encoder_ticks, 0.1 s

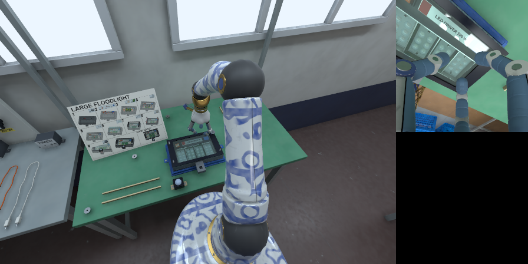R joints 14 37 12 98 -10 46 85, 544 -47 946, 0 0 -100, 13 -99 0, 40, tips 0 -28 146, 24 14 147, -24 14 146. Torso joints 585. Base. Camera 13 128 1605, 61 -19 -77, -29 -96 0
2213,2464,2187,3164,1930,2574,3019,40,0,-28,146,24,14,147,-24,14,146,585,0,0,2048

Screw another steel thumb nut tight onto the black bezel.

2179,2449,2236,3222,1897,2542,2921,40,0,-27,146,24,14,147,-24,14,147,585,0,0,2048
